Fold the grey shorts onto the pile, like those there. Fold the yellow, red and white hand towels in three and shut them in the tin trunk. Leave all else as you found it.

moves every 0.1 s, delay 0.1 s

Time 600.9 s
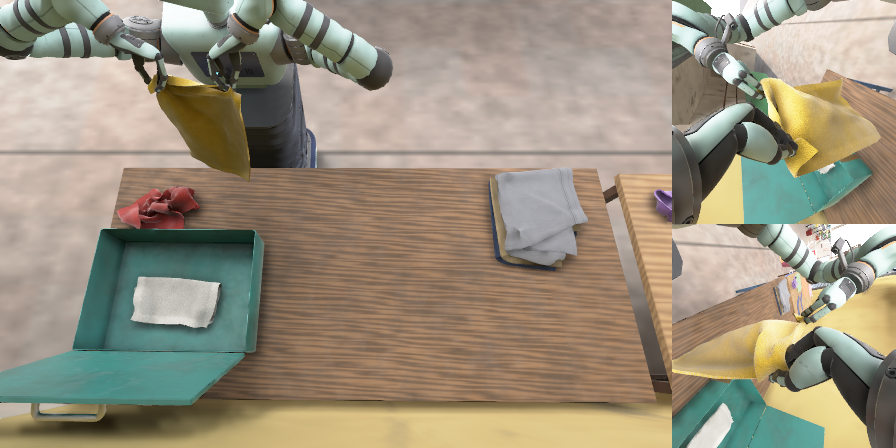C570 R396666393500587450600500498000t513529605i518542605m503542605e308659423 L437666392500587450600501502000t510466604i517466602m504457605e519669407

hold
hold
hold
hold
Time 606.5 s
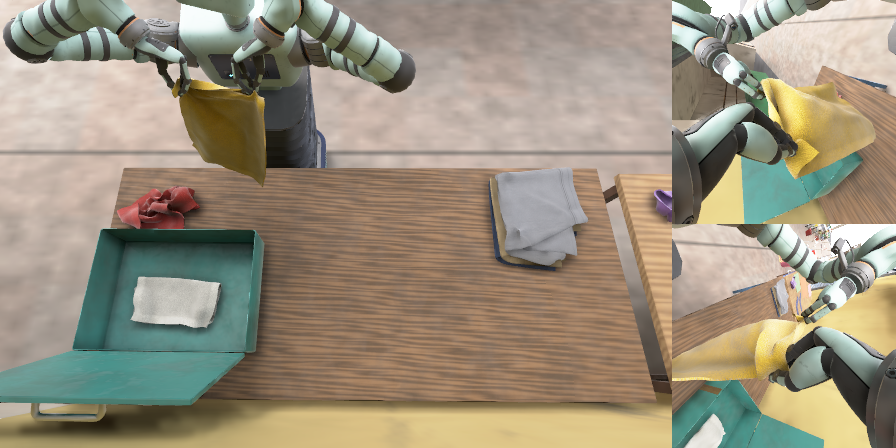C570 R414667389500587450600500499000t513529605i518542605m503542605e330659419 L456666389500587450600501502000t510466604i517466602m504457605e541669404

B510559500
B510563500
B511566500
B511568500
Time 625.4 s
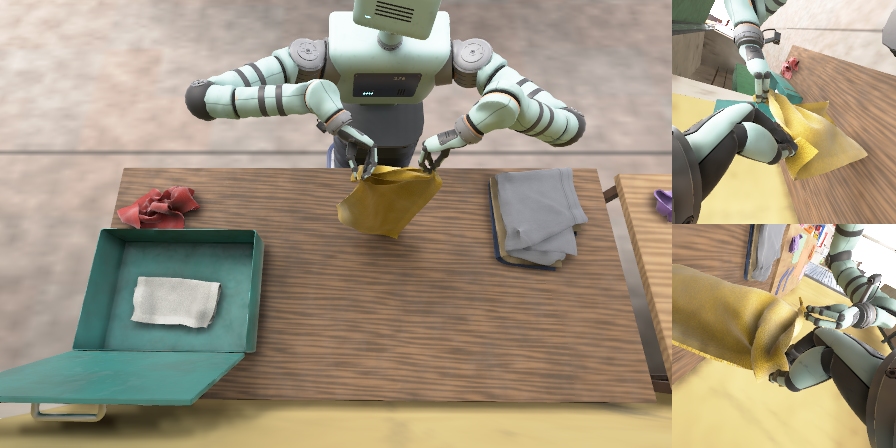C570 R512694347500540408600500500000t513529605i518541605m503542605e417683395 L553694352500595469600501502000t510466604i517466602m504457605e635692379

R500521480504500500500 L500522481
R500521480504500500500 L500522480
R501521480503500500500 L500522481498499500500
R501521481503500500500 L500522481
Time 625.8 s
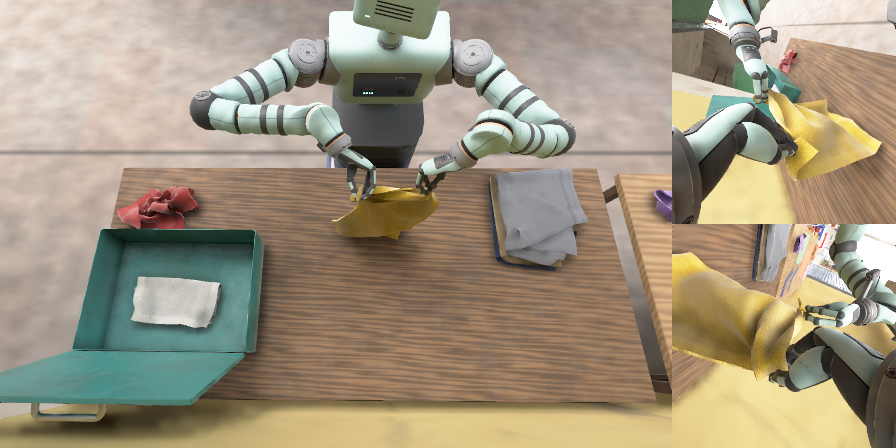C570 R512703339500545411600500500000t513529605i518541605m503542605e418689393 L553703343500595468600501502000t510466604i517466602m504457605e634699378

R500521482 L501521482498500500500
R500521481502500500500 L501521482
R500521481502500500500 L500522482498500500500e493523497
R500521481502500500500 L500522481e491523497
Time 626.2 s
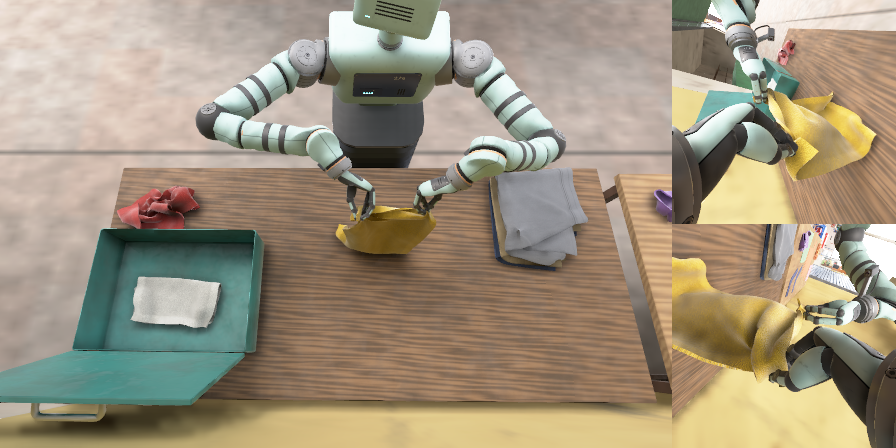C570 R512715329500549413600500500000t513529605i518541605m503542605e420697389 L553715333500594465600501502000t510466604i517466602m504457605e632709377

R500521481502501500500 L500521481
R500521481502500500500 L500521481498500500500
R500521481502500500500 L500521481
R501520481502500500500 L500521481
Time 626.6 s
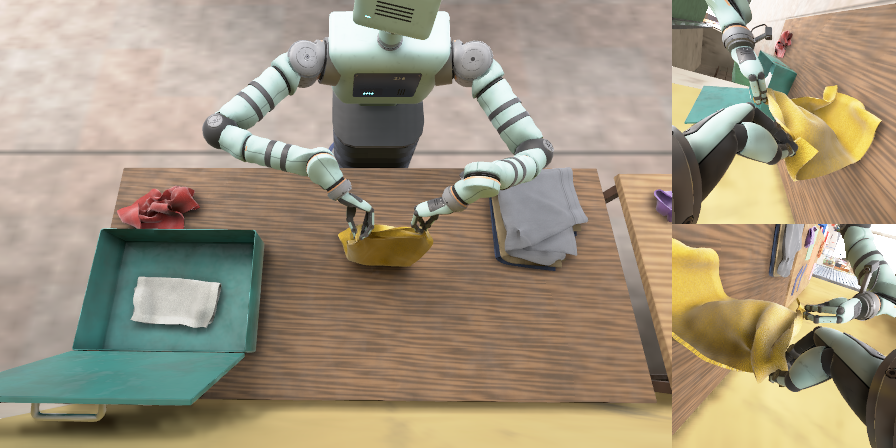C570 R512724321500552414600500500000t513529605i518541605m503542605e422701387 L553724325500593464600501502000t510466604i517466602m504457605e629715376

R501521481503500500500 L501521481499499500500
R500521481 L500521482i498514491
R500519482502500500500 L500520483
R500517484502500500500 L500518484
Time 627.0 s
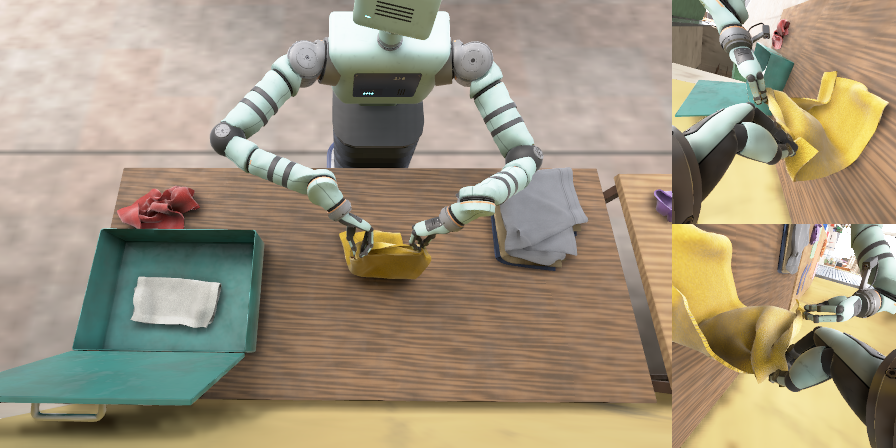C570 R512735310500555417600500500000t513529605i518541605m503542605e427707383 L553735315500593463600501503000t510466604i517466602m504457605e624723376

R500513488 L500513487
R500509492501500500500 L501509491
R500503496 L500504497
L500500500
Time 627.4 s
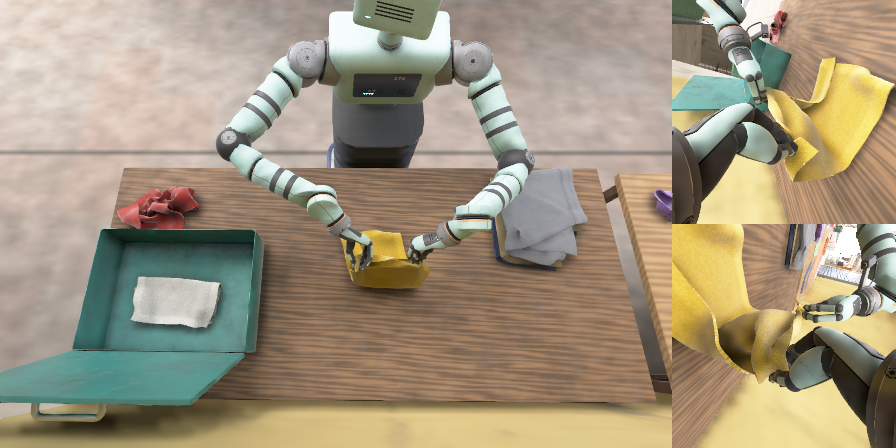C570 R512741305500557418600500500000t513529605i518541605m503542605e429709381 L553741310500593463600501503000t510466604i517466602m504457605e622725375

R501498502
hold
hold
hold
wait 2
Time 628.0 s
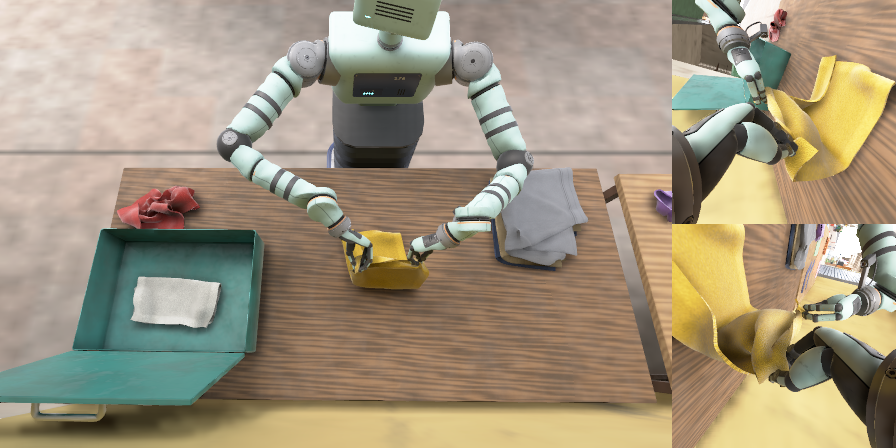C570 R512741305500557418600500500000t513529605i518541605m503542605e429709381 L553742310500593463600501503000t510466604i517466602m504457605e621725375

Rt498507499i499501500m501496496
Ri499508502
Ri499508501m500495495
Rt499508498i500508501m500494495
Ri500508501m500493494
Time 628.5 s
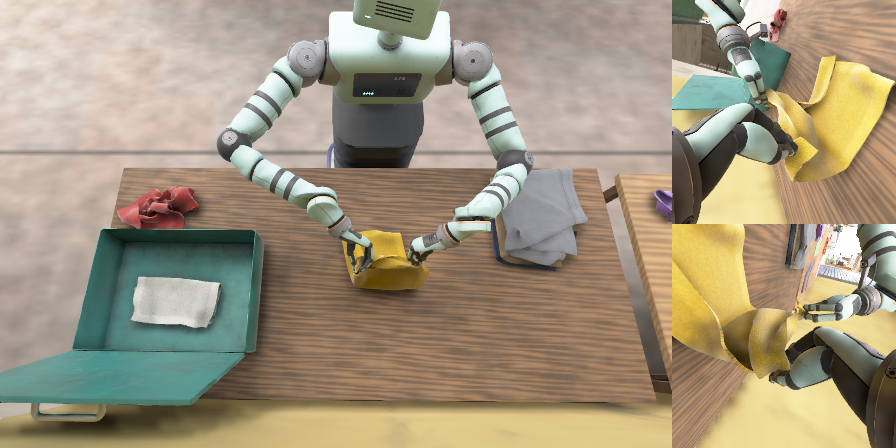C570 R512741305500557418600500500004t512530605i517550607m504543604e429709381 L553742310500593463600501503000t510466604i517466602m504457605e622725375

Ri500508500
Ri500508500m500492494
Ri501508499m500492493
Ri501508499
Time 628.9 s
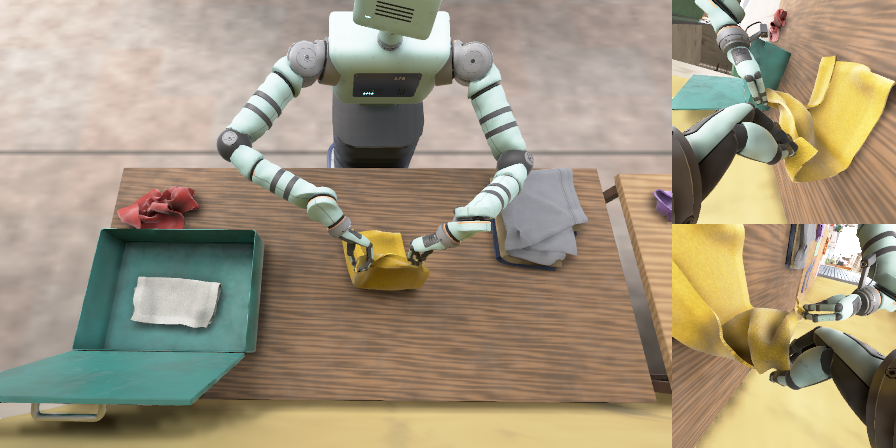C570 R512741305500557418600500500009t512531605i517560607m504544603e429709381 L553742310500593463600501503000t510466604i517466602m504457605e622725375

Ri501507499m500491493
Ri500503499m500491493
Rm499491492
hold
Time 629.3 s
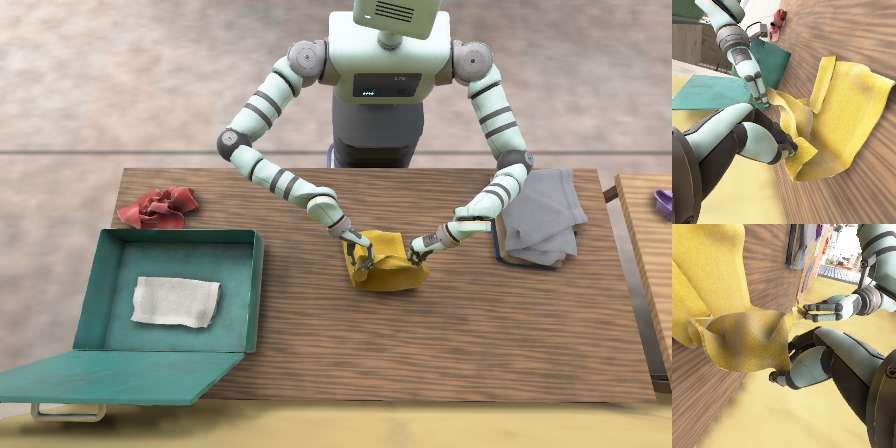C570 R512741305500557418600500500010t512530605i518565606m504541599e429709381 L553742310500593463600501503000t510466604i517466602m504457605e622725375

Rm500492493
hold
hold
hold
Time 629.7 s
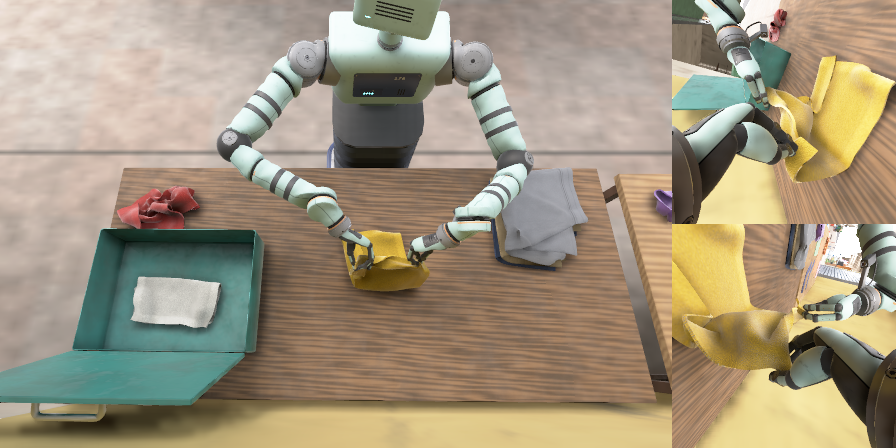C570 R512741305500557418600500500010t513530605i518565606m504540597e429709381 L553742310500593463600501503000t510466604i517466602m504457605e622725375

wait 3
Ri500498500
Ri500491501
Ri501483496
Ri500483496
Ri499483494
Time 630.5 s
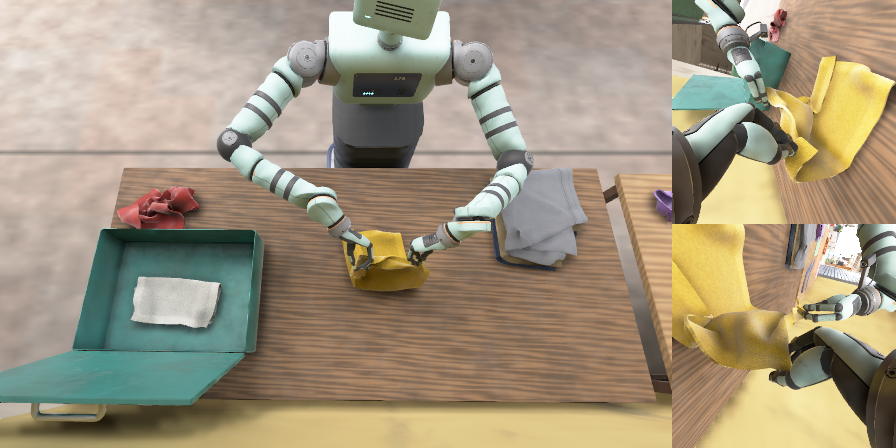C570 R512741305500557418600500500006t513530605i518557606m504540597e429709381 L553742310500593463600501503000t510466604i517466602m504457605e622725375

Ri499485493
Ri499485492
hold
hold
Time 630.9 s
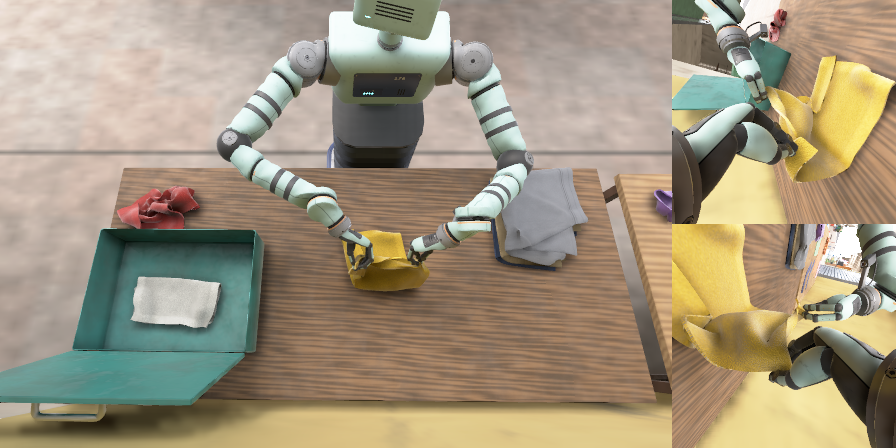C570 R512741305500557418600500500000t512530605i518539598m504540597e429709381 L553742310500593463600501503000t510466604i517466602m504457605e622725375

hold
hold
hold
R499493506 L501492505
R498488511 L502486509
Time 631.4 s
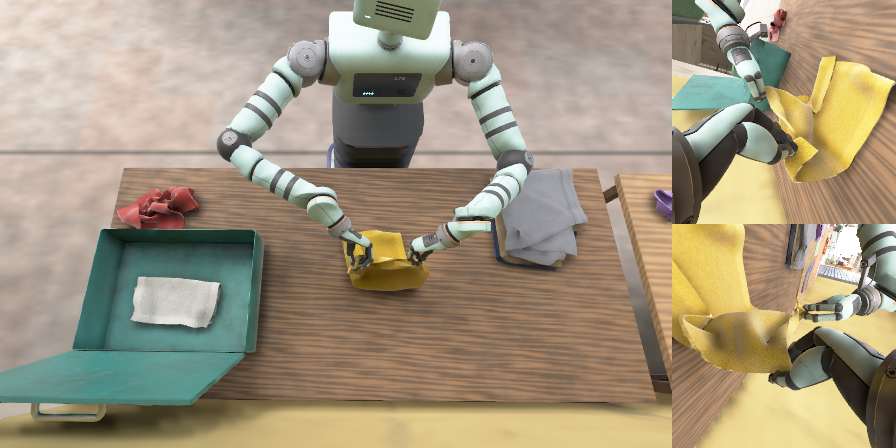C570 R512741305500557418600500500000t512529605i517537597m504539596e429709381 L553741310500593463600501503000t510466604i517466602m504457605e622725375

R498483515 L502481513
R498479518 L502478516
R497478518 L503477517
R498478518 L502478517
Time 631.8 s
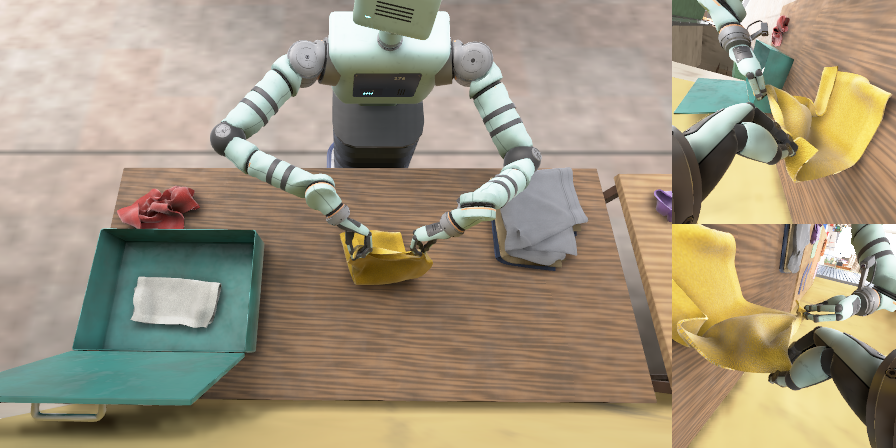C570 R511733312500557418600500500000t512529605i517537597m504539596e425704384 L554732316500593462600501503000t510466604i517466602m504457605e626720376

R499478518 L501478516
R500479518500500501500 L501478517
R500479519 L501478518
R500478519 L501478518501500500500
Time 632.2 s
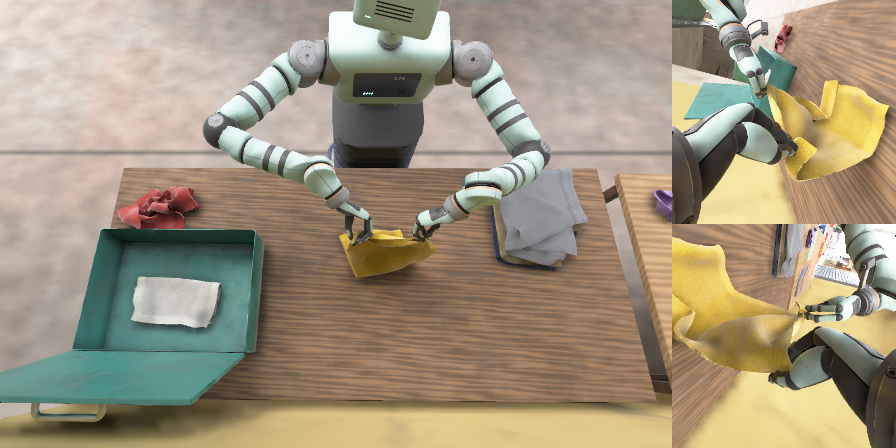C570 R511724320500557418600500500000t512529605i517537597m504538596e422698387 L555723323500593462600501503000t510466604i517466602m504457605e630715377

R500478519 L500478519
R500478519 L500479519502501500500
R500478518 L500479519e503489500
R500479518 L500478519e502489500
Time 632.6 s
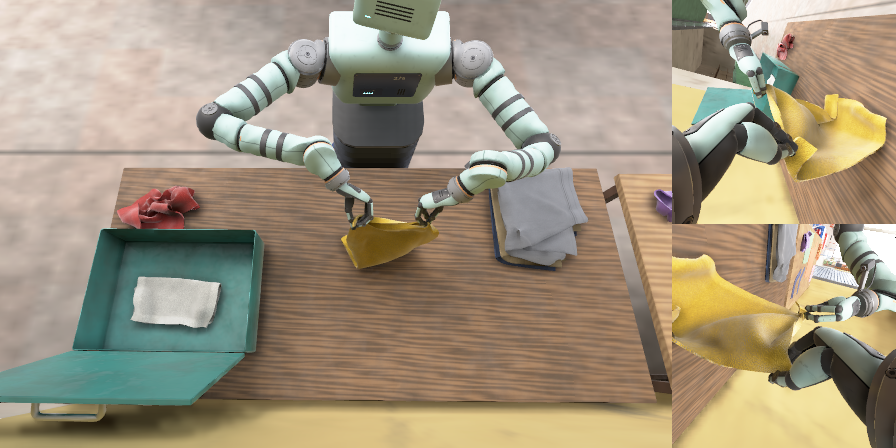C570 R511714328499557418600500500000t512529605i517537597m504538596e420692390 L554714331500593464600501502000t510466604i517466602m504457605e632708377

R500479519 L500478519501500500500
R501478519 L500478519
R500478519 L501479518501500501500
R500478519499500500500 L501478518502500501500
